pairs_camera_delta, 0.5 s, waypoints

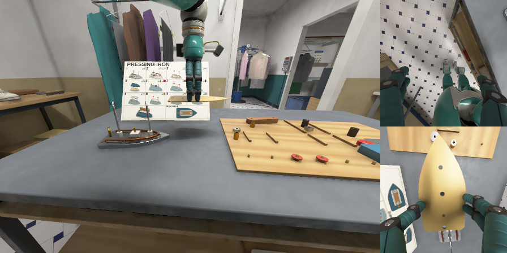R 8 -104 398, 0 92 38, 3 38 -92, 71, tips 0 -44 146, 12 44 147, -12 44 147. L -277 -60 -103, 0 92 39, 62 -31 72, 126, tips 0 75 145, 12 -74 147, -12 -74 147. Base. Head -52 23. Camera 212, 0 -92 -39

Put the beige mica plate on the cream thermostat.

R: position x=-198 y=+2 z=-22 rotation rx=-0.2 ry=-2.6 rz=-0.6 grip=-15 thumb thumb_x=+0 thumb_y=+23 thumb_z=-4 index index_x=+0 index_y=-18 index_z=-2 middle middle_x=+0 middle_y=-18 middle_z=-2 | L: position x=+0 y=+0 z=+0 | base forward=+0 left=+0 turn_left=+0.0 | head pan=+0.1 tilt=+0.0
